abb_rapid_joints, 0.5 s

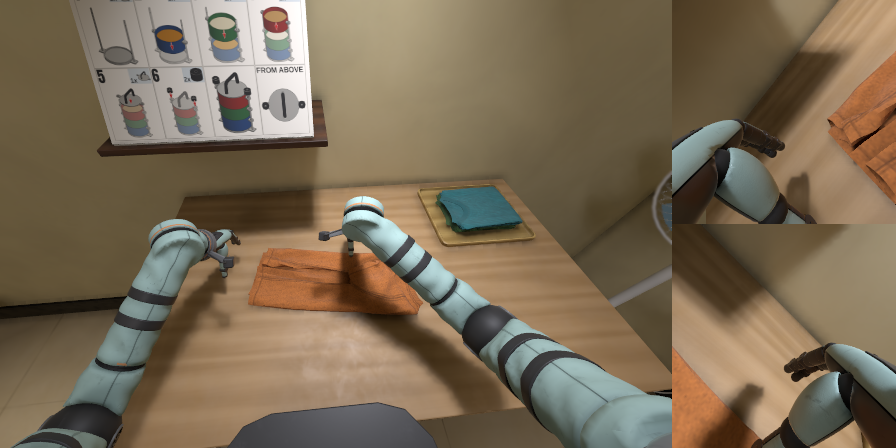R joints 42 16 -32 93 39 -106 82, 549 -88 862, 0 0 -100, 99 -11 0, 81, tips 13 -11 103, 18 89 104, 3 90 105. L joints 25 24 -10 106 48 -98 46, 518 221 855, 0 0 -100, -99 11 0, 81, tips 12 10 103, 17 -87 105, 3 -90 105. Torso joints 265. Base. Head -5 42. Camera 129 -7 1391, 67 -7 -74, -9 -100 1
T_ROB_R: MoveAbsJ [41.7,16.5,-32.1,93.0,39.4,-105.7,82.4], vmax, fine, tool0;
T_ROB_R: g_MoveTo 80.6;
T_ROB_R: Set_thumb [12.8,-10.7,103.2];
T_ROB_R: Set_index [17.7,89.4,104.0];
T_ROB_R: Set_middle [3.5,89.5,105.1];
T_ROB_L: MoveAbsJ [24.5,23.6,-10.5,105.6,48.2,-97.6,46.4], vmax, fine, tool0;
T_ROB_L: g_MoveTo 80.6;
T_ROB_L: Set_thumb [12.4,10.5,103.2];
T_ROB_L: Set_index [17.4,-87.2,104.8];
T_ROB_L: Set_middle [3.4,-89.8,105.3];
Set_torso [264.9];
Set_base [0.0,0.0,0.0];
Set_head [-5.1,42.0];

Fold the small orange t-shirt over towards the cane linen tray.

T_ROB_R: MoveAbsJ [44.9,14.3,-25.9,101.4,45.5,-120.9,85.5], vmax, fine, tool0;
T_ROB_R: Set_thumb [12.6,-10.5,103.1];
T_ROB_R: Set_index [17.7,89.8,104.8];
T_ROB_R: Set_middle [3.1,89.7,104.9];
T_ROB_L: MoveAbsJ [29.1,24.0,-6.3,114.0,56.6,-112.3,53.6], vmax, fine, tool0;
T_ROB_L: Set_thumb [12.5,9.8,103.5];
T_ROB_L: Set_index [17.4,-89.5,103.9];
T_ROB_L: Set_middle [3.0,-89.7,105.4];
Set_torso [218.2];
Set_base [0.0,0.1,0.0];
